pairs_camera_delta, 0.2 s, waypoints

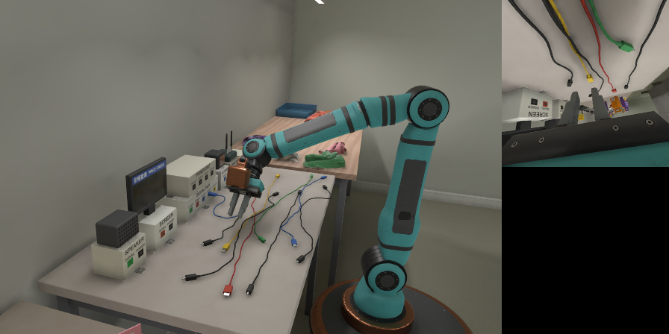R -48 147 1213, -31 87 -39, 91 17 -37, 23. Camera 602, 4 -95 -31

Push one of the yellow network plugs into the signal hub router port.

position x=-4 y=+11 z=-29 rotation rx=-0.5 ry=-4.7 rz=-1.9
